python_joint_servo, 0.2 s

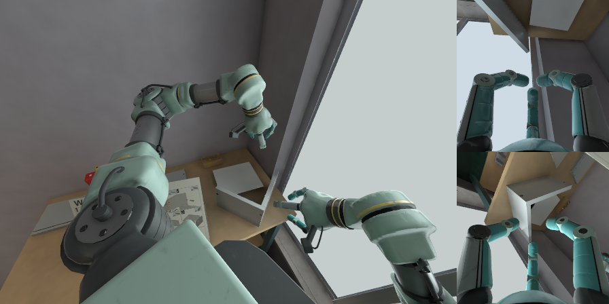R joints 50 7 -49 125 101 -122 59, 379 109 1074, 11 62 -78, 27 74 62, 50, tips 0 -33 147, 28 17 146, -28 17 146. L joints 94 64 -76 121 -132 106 127, 495 302 1164, 42 -7 -90, -19 97 -16, 15, tips 0 15 133, 13 -8 133, -14 -8 133. Torso joints 462. Base. Head 46 41. Camera 85 63 1506, 52 54 -66, 72 -70 0
right.servo_j([0.865, 0.120, -0.860, 2.185, 1.754, -2.135, 1.023])
right.gripper.move(0.050)
right.move_thumb(0.000, -0.033, 0.147)
right.move_index(0.028, 0.017, 0.146)
right.move_middle(-0.028, 0.017, 0.146)
left.servo_j([1.637, 1.112, -1.324, 2.117, -2.303, 1.841, 2.212])
left.gripper.move(0.015)
left.move_thumb(0.000, 0.015, 0.133)
left.move_index(0.013, -0.008, 0.133)
left.move_middle(-0.014, -0.008, 0.133)
torso.move(0.462)
base.move(0.000, 0.000, 0.000)
head.move(0.800, 0.717)

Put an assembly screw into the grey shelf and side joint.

left.servo_j([1.498, 1.242, -1.330, 2.050, -2.301, 1.719, 2.223])
left.move_index(0.014, -0.008, 0.133)
left.move_middle(-0.015, -0.009, 0.133)
